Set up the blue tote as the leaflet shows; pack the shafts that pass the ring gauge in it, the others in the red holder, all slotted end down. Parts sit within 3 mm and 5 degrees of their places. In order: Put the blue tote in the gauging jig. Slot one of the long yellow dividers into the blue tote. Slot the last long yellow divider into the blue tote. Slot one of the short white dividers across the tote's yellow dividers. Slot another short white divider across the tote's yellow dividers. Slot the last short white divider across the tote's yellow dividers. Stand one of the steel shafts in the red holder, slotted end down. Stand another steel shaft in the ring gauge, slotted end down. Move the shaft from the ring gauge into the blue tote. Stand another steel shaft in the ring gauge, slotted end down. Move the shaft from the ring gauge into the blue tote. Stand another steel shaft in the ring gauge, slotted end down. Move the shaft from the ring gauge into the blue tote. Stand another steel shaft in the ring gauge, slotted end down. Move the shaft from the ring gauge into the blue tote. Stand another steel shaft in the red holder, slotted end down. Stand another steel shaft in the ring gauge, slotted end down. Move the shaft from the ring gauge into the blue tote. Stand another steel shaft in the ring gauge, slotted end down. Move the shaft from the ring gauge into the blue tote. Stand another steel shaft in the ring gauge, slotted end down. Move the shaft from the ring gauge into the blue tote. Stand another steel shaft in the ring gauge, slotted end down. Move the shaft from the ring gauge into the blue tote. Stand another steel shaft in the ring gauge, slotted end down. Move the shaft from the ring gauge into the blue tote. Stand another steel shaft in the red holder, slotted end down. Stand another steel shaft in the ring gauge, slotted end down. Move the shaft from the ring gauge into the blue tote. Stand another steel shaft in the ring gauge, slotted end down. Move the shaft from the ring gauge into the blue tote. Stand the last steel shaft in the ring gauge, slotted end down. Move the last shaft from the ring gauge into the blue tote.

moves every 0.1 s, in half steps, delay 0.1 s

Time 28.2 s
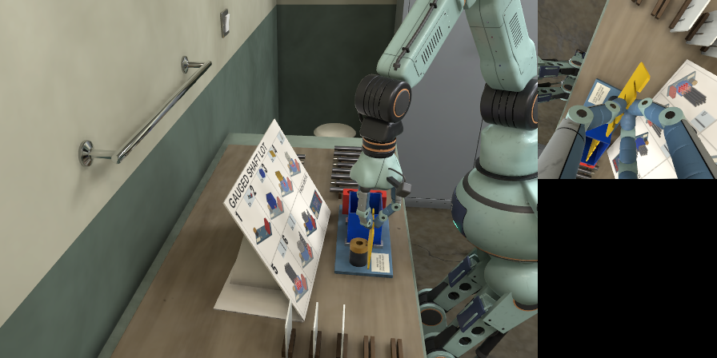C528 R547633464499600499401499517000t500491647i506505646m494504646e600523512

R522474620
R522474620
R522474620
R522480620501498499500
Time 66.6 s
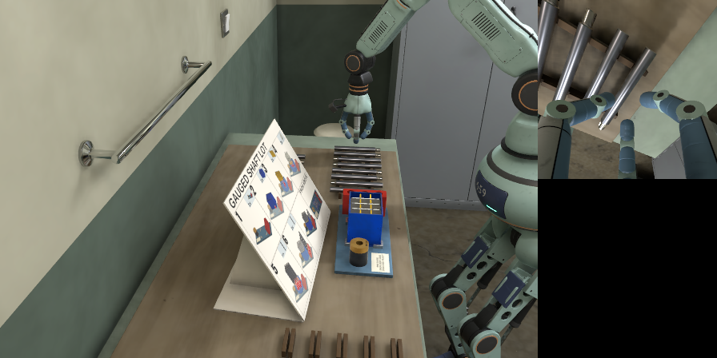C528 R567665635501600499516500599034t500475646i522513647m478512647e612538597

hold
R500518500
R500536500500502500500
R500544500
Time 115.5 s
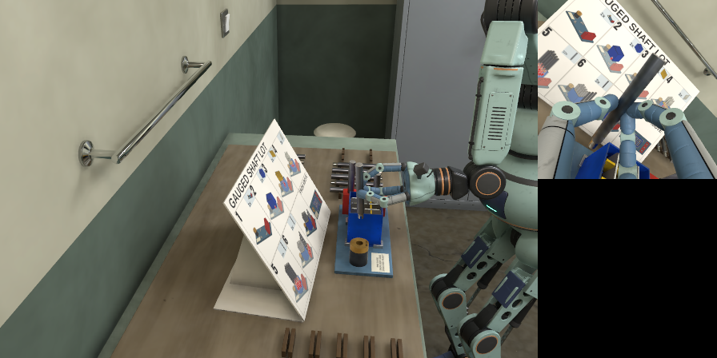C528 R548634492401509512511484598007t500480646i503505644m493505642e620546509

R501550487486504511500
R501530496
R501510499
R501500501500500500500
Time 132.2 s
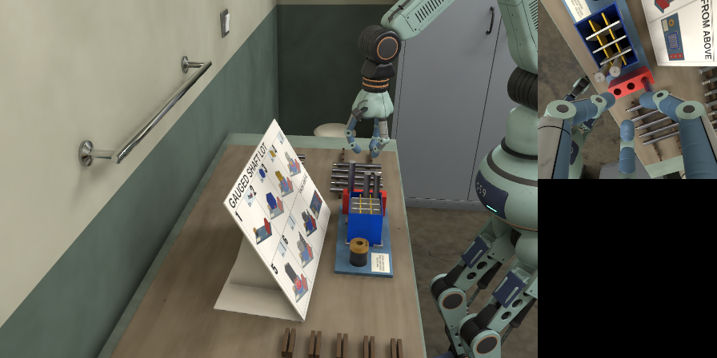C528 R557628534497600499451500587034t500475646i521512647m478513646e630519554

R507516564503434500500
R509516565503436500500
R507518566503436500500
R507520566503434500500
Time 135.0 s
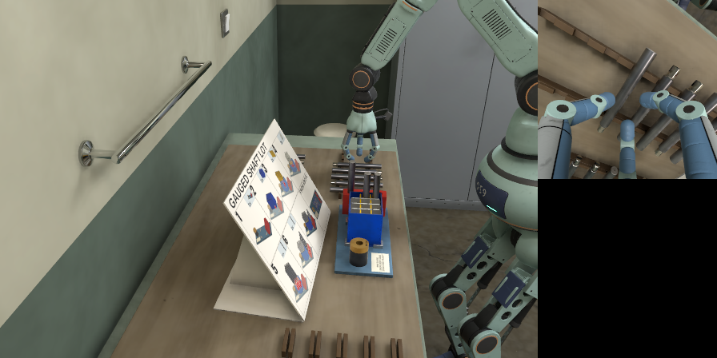C528 R564667602500600500484500401034t500475646i521513647m478513646e611533580

R500538500
R500524500
hold
hold
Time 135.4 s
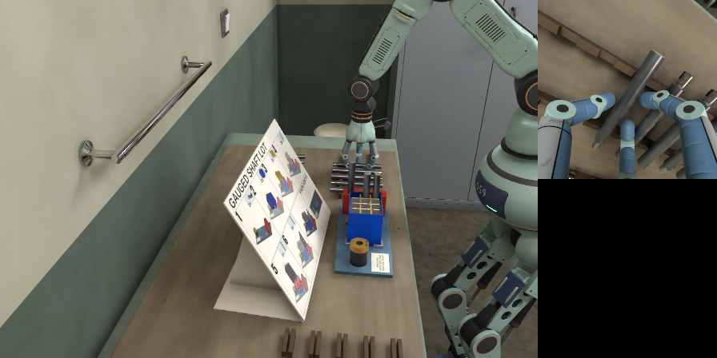C528 R564674601500600500484500401034t500475646i522513647m478513646e606537582

hold
R503500500t500505500i496497500m503498500
hold
Rt500505500i496497500m503498500
Rt500499500i495498500m504498500
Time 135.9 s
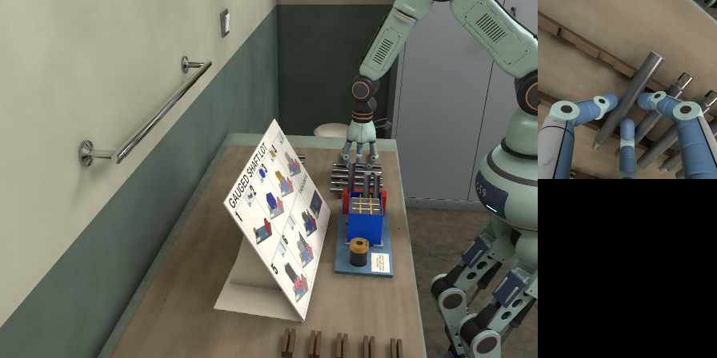C528 R565674601500600500484500401027t500479647i519510647m480511646e606537582

Rt500499500i495497500
Ri495497500m504498501
Ri495497500
Ri495497499m504497500
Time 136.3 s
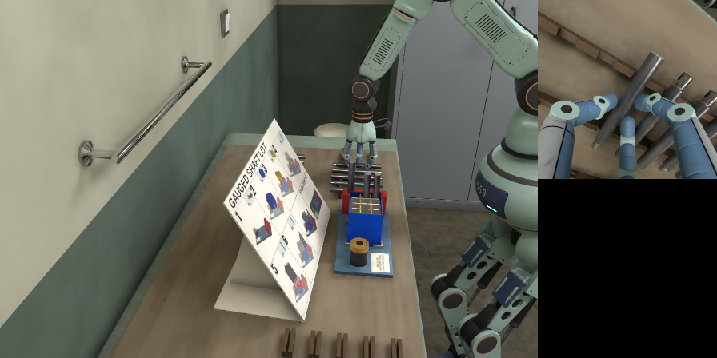C528 R565674601500600500484500401022t500478647i514509647m484509647e606537582

Ri494496500m505497500
Ri495496499m505497499
Ri495496500m503498500
Ri496497499m500500499
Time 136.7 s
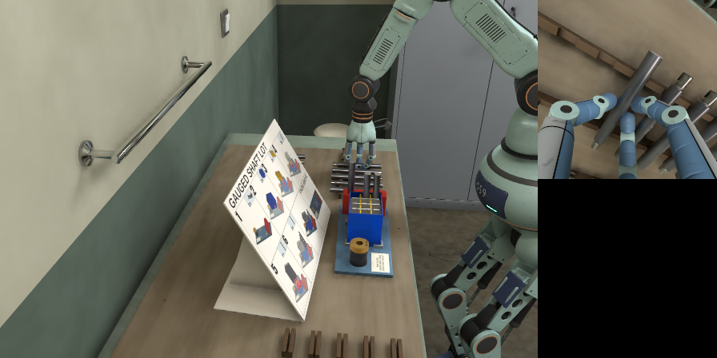C528 R565674601500600500484500401016t500477647i510507648m488507647e606537582

Rt500511496i488492493m511493494
Rt500520491i478486483m522487485
Rt500526486i473482475m528483478
Ri474483476
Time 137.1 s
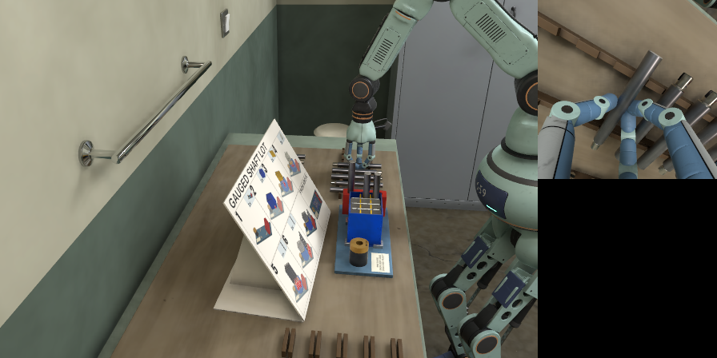C528 R565674601500600500484500401008t500479647i505505646m494505645e606537582

Rt500525486i474483476
hold
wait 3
R500494500
R500474500
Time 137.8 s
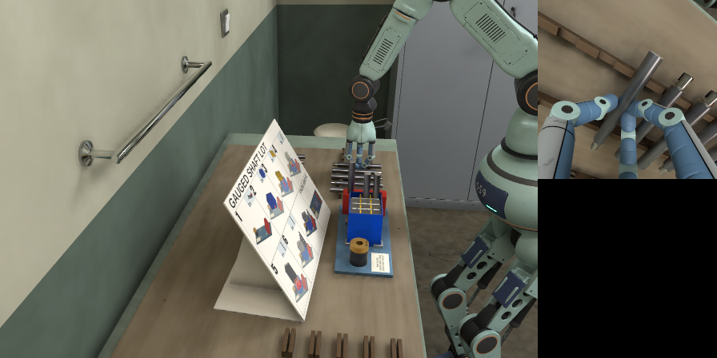C528 R565674601500600500484500401007t500479646i504505645m494505644e606537582

R500450497500502500500
R497430483501510510500
R491422463503522520500
R484424439501534530500
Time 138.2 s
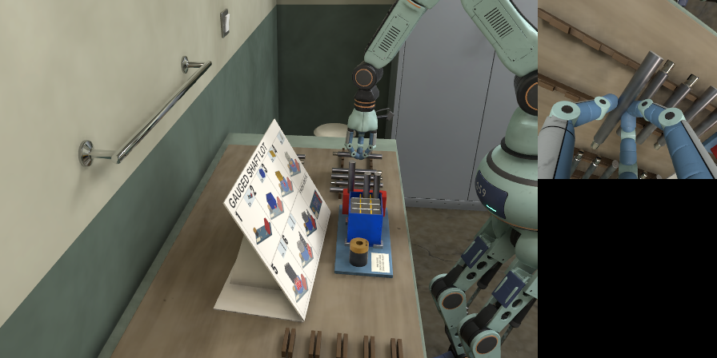C528 R564662599495600501479500402007t500479646i504505645m494505644e613531579

R477430421497544537500
R477436410490546538500
R477442407486546537500
R479444402480546537500
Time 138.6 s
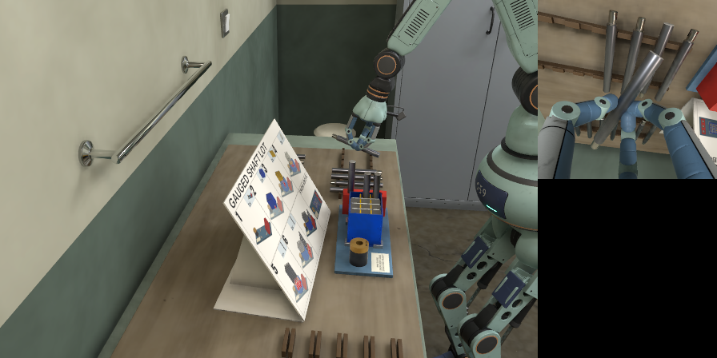C528 R559648582469595503450487414007t500479646i504505645m494505644e628520569

R479446397476544538500
R480446393472540537500
R481446388466536534500
R484446385462532533500
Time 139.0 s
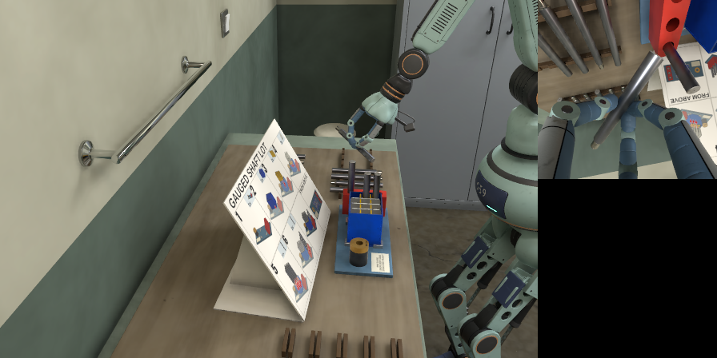C528 R554636560445584501434457439007t500479646i504505645m494505644e639515562

R487448383459528530500
R491452384456528527500
R494458387452528526500
R497466393449528523500
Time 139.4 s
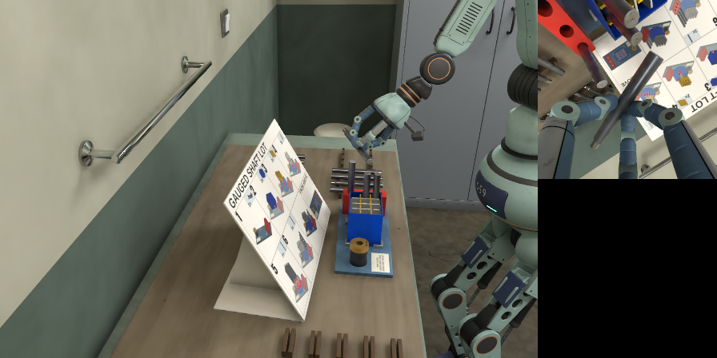C528 R551625535428569492435429473007t500479646i504505645m494505644e645513558

R498476402448530519500
R497486415448530516500
R497494426448530516500
R498500436448532513500
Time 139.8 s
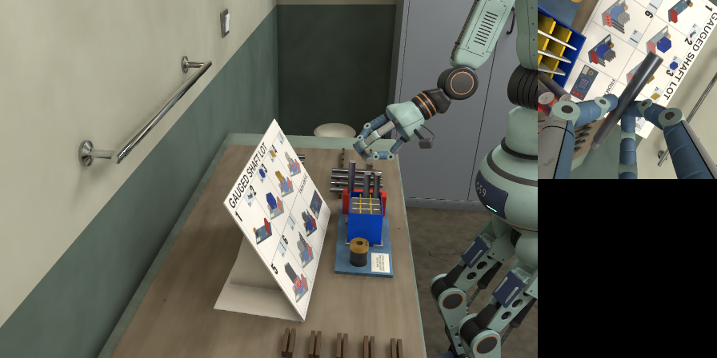C528 R550621515417554487445418517007t500479646i504505645m494505644e643514552

R498506445448532513500
R498512451449532514500
R498516456449532514500
R498518459449532517500
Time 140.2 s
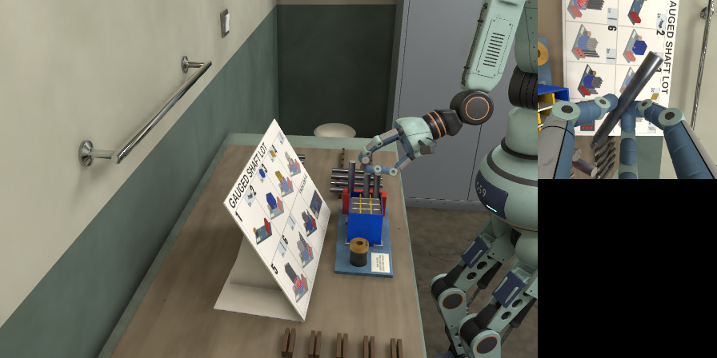C528 R550622503409541491462429559007t500479646i504505645m494505644e635519541

R497520463451532519500
R497526466449530520500
R497528466449528523500
R497532469449526526500
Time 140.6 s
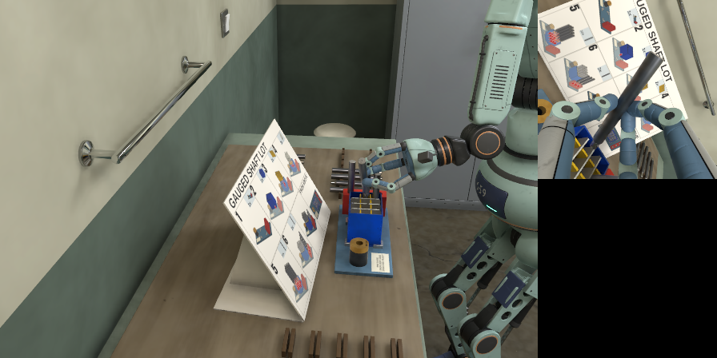C528 R549627496403526500488454588007t500479646i504505645m494505644e628529526

R497538472451526530500
R497546475452522531500
R497552477456518530500
R499554484470512521500
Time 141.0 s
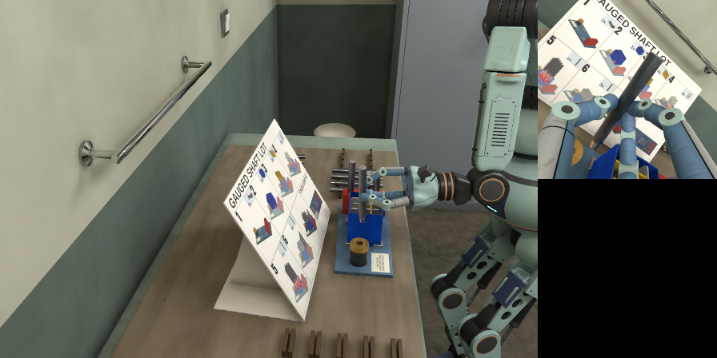C528 R548635490401506512511489599007t500479646i504505645m494505644e621546509

R499550493487508510500
R500530497496504504500
R500510500
R501500501500498500500
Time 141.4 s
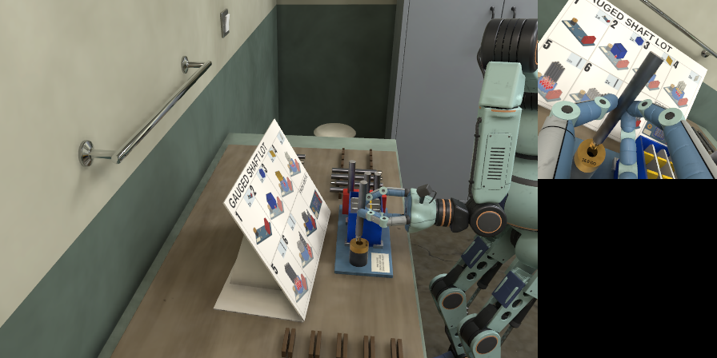C528 R548644488401500517517500599007t500479646i504505645m494505644e618560500

hold
hold
R499502501501500496500
R499504501500500492500
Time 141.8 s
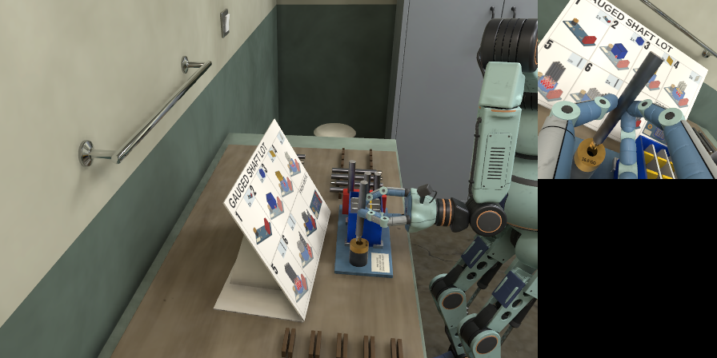C528 R548644489401501516516500599007t500479646i504505645m494505644e618560500

R499504501
R500504500
R500510500
R500512500
